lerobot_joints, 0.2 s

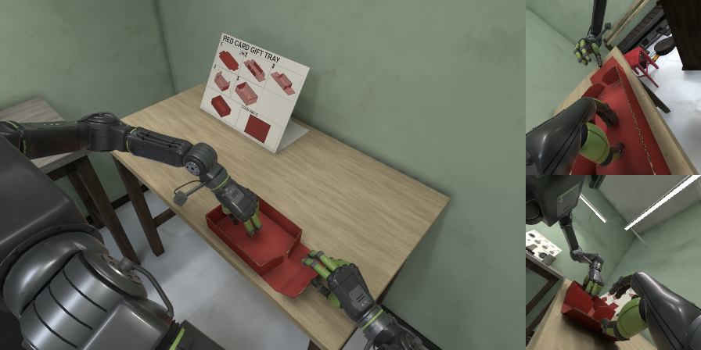R joints 20 61 -44 62 -7 88 59, 395 -323 881, 21 85 -48, 11 47 87, 46, tips 15 19 124, 23 80 125, 6 81 125, -10 41 66, -21 39 60. L joints 60 17 -82 95 62 -52 -15, 420 -93 838, 16 -1 -99, -5 100 -2, 36, tips 15 -21 124, 24 -72 125, 6 -72 125, -10 -40 66, -21 -39 59. Torso joints 430. Base. Camera 36 -467 1538, 56 45 -69, 62 -78 0
{"right_j1.pos": 20.1, "right_j2.pos": 60.7, "right_j3.pos": -43.8, "right_j4.pos": 62.1, "right_j5.pos": -7.1, "right_j6.pos": 88.3, "right_j7.pos": 59.5, "right_grip.pos": 48, "right_thumb_x.pos": 15.4, "right_thumb_y.pos": 19.3, "right_thumb_z.pos": 124.5, "right_index_x.pos": 23.4, "right_index_y.pos": 80.3, "right_index_z.pos": 125.4, "right_middle_x.pos": 6.0, "right_middle_y.pos": 80.8, "right_middle_z.pos": 125.0, "right_ring_x.pos": -9.7, "right_ring_y.pos": 40.6, "right_ring_z.pos": 65.7, "right_little_x.pos": -21.4, "right_little_y.pos": 38.9, "right_little_z.pos": 59.7, "left_j1.pos": 59.7, "left_j2.pos": 17.3, "left_j3.pos": -81.6, "left_j4.pos": 94.7, "left_j5.pos": 61.9, "left_j6.pos": -52.0, "left_j7.pos": -15.4, "left_grip.pos": 38, "left_thumb_x.pos": 14.7, "left_thumb_y.pos": -21.0, "left_thumb_z.pos": 123.9, "left_index_x.pos": 23.8, "left_index_y.pos": -72.3, "left_index_z.pos": 125.5, "left_middle_x.pos": 6.1, "left_middle_y.pos": -72.2, "left_middle_z.pos": 125.0, "left_ring_x.pos": -9.9, "left_ring_y.pos": -40.2, "left_ring_z.pos": 66.4, "left_little_x.pos": -21.3, "left_little_y.pos": -39.2, "left_little_z.pos": 59.2, "t1.pos": 430.1, "forward.pos": 0.0, "left.pos": 0.0, "turn_left.pos": 0.0}

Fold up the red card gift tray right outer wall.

{"right_j1.pos": 20.3, "right_j2.pos": 61.9, "right_j3.pos": -44.1, "right_j4.pos": 66.3, "right_j5.pos": -8.0, "right_j6.pos": 84.3, "right_j7.pos": 60.5, "right_grip.pos": 53, "right_thumb_x.pos": 17.4, "right_thumb_y.pos": 14.3, "right_thumb_z.pos": 124.4, "right_index_x.pos": 23.4, "right_index_y.pos": 80.1, "right_index_z.pos": 125.3, "right_middle_x.pos": 6.0, "right_middle_y.pos": 80.6, "right_middle_z.pos": 124.9, "right_ring_x.pos": -9.7, "right_ring_y.pos": 40.7, "right_ring_z.pos": 65.7, "right_little_x.pos": -21.0, "right_little_y.pos": 38.8, "right_little_z.pos": 59.0, "left_j1.pos": 59.1, "left_j2.pos": 16.6, "left_j3.pos": -82.8, "left_j4.pos": 93.3, "left_j5.pos": 61.0, "left_j6.pos": -52.6, "left_j7.pos": -15.4, "left_grip.pos": 45, "left_thumb_x.pos": 14.5, "left_thumb_y.pos": -21.1, "left_thumb_z.pos": 123.9, "left_index_x.pos": 26.5, "left_index_y.pos": -85.9, "left_index_z.pos": 126.8, "left_middle_x.pos": 6.0, "left_middle_y.pos": -72.7, "left_middle_z.pos": 125.2, "left_ring_x.pos": -10.6, "left_ring_y.pos": -40.2, "left_ring_z.pos": 66.0, "left_little_x.pos": -21.0, "left_little_y.pos": -39.2, "left_little_z.pos": 59.2, "t1.pos": 429.6, "forward.pos": 0.0, "left.pos": 0.0, "turn_left.pos": 0.0}
